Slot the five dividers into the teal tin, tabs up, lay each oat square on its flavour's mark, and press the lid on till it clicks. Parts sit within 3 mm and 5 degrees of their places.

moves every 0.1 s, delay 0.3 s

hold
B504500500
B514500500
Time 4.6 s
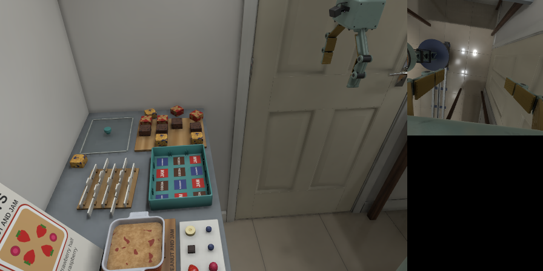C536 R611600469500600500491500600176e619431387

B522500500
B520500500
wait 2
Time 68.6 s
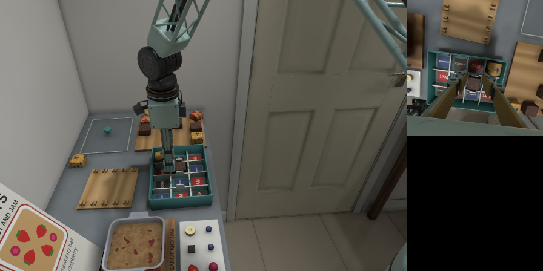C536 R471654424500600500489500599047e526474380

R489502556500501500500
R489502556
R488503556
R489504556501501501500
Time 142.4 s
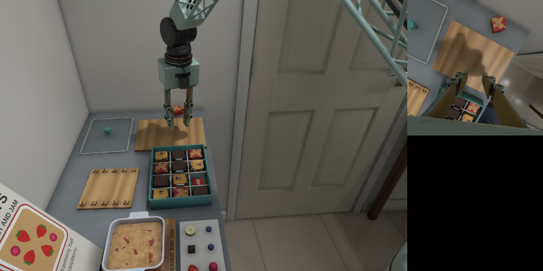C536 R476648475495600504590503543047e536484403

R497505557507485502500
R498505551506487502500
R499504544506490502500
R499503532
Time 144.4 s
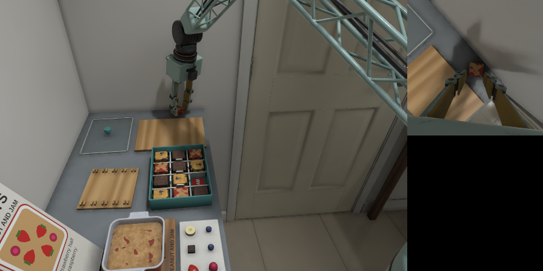C536 R474659516488598512570500571054e539509425

hold
R500500500
hold
R500498500
R500492500
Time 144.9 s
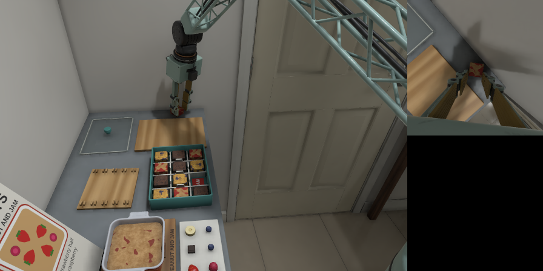C536 R474659516487598512570500572043e539509425

R500483500500501500500
R500470498500502500500
R501463494499505500500
R503468484498510499500
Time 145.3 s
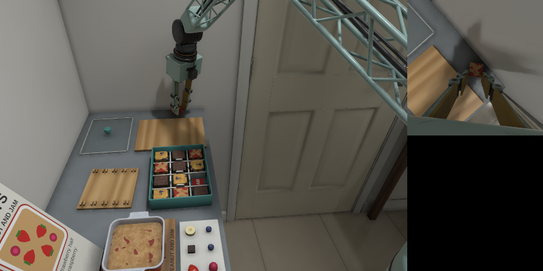C536 R474657516487598512570500572042e539508425

R504480475497516499500
R504492470496519499500
R504497469496519499500
R504500470496519499500
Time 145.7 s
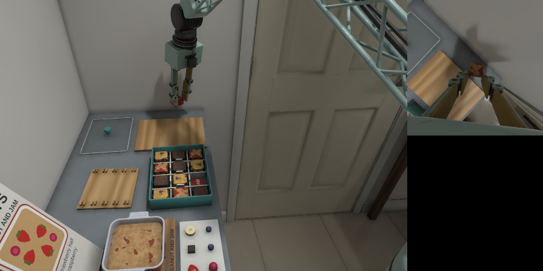C536 R475644512489599512577501564042e541499420

R504500470497519499500
R505500470497519498500
R504501470497519498500
R504501470497519498500
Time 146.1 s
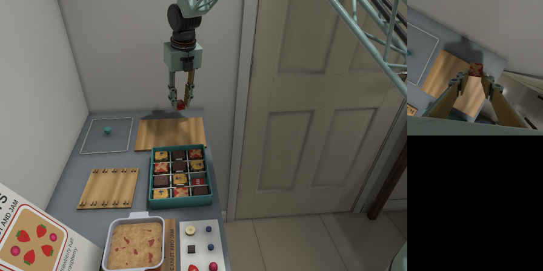C536 R476642499492599511592503540042e541491413

R504501470497519499500
R504500470497519499500
R504500469497519498500
R504501470497519498500
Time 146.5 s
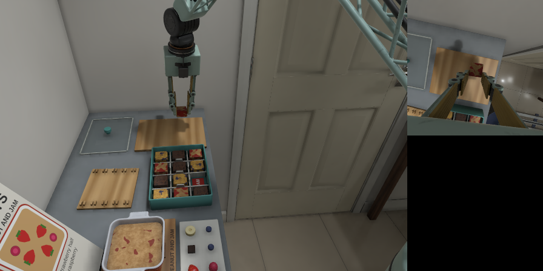C536 R478643487496599510599503513042e539486407

R505500471498519498500
R505500470498519498500
R504501470498519498500
R504501471498520498500
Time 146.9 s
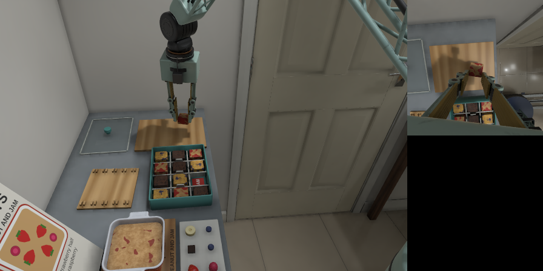C536 R480643474500600509599502484042e538481401

R505500470499519498500
R504500470499519498500
R504501470499519498500
R504501471499519498500
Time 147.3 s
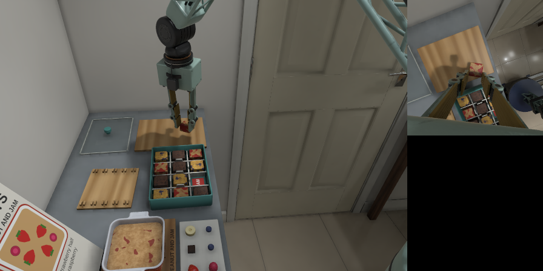C536 R482643462503600507590500457042e537477395

R504500470500519498500
R505500470500519498500
R504500470500519498500
R505500470500519498500
